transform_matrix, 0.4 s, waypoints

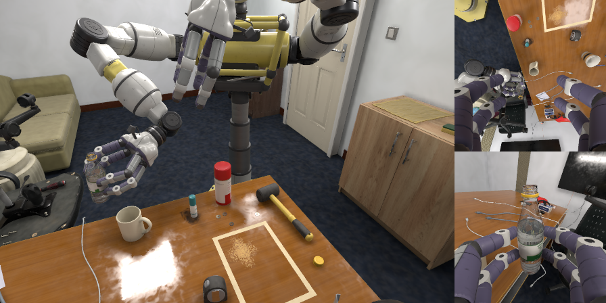R 869 -395 163, 82 -51 -27, -47 -86 20, 49, tips 29 -36 234, 29 38 234, -29 38 234, -29 -36 234. L 848 -48 498, 11 -35 -93, 95 30 0, 120, tips 29 72 235, 29 -73 235, -29 -72 234, -29 73 235. Camera 1514 160 721, -84 -14 -53, -15 99 -1
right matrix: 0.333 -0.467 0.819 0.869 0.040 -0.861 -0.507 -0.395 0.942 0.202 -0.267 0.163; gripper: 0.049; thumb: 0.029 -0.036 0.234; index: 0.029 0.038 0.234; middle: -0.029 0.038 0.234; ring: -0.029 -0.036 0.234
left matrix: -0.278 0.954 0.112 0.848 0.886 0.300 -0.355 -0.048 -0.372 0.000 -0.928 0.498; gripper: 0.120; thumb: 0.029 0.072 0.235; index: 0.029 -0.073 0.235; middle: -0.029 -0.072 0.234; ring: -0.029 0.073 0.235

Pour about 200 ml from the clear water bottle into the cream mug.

right matrix: 0.443 -0.433 0.785 0.865 0.241 -0.786 -0.570 -0.399 0.864 0.441 -0.244 0.111; gripper: 0.035; thumb: 0.029 -0.023 0.230; index: 0.029 0.017 0.227; middle: -0.029 0.017 0.228; ring: -0.029 -0.017 0.228
left matrix: -0.278 0.954 0.113 0.848 0.885 0.300 -0.356 -0.049 -0.374 0.001 -0.928 0.498; gripper: 0.121; ring: -0.029 0.072 0.235
